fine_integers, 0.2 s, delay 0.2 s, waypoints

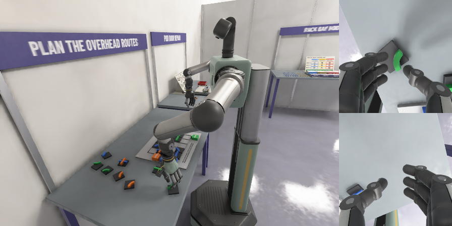R 278 -457 963, -4 -4 -100, -62 -78 5, 26, tips 0 -23 145, 23 21 146, 0 21 146, -23 21 146. L 363 398 871, -5 3 -100, 84 -54 -6, 25, tips 0 22 145, 23 -21 146, 0 -20 147, -23 -21 147. Base. Camera 253 1017 1550, 14 -90 -41, -99 -13 -6
27794,-45705,96336,29189,-10197,-319,2591,0,-2287,14496,2303,2118,14624,0,2075,14649,-2303,2082,14611,36333,39776,87140,-27126,-14802,457,2503,0,2224,14493,2303,-2054,14642,0,-2049,14651,-2303,-2051,14652,0,0,0

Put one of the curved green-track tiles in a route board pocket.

27837,-45743,96308,29189,-10197,-325,2614,0,-2279,14503,2303,2126,14618,0,2065,14654,-2303,2091,14606,36506,40000,84740,-27100,-14798,405,967,0,1397,14492,2303,-1220,14647,0,-1215,14655,-2303,-1217,14656,64,-107,6
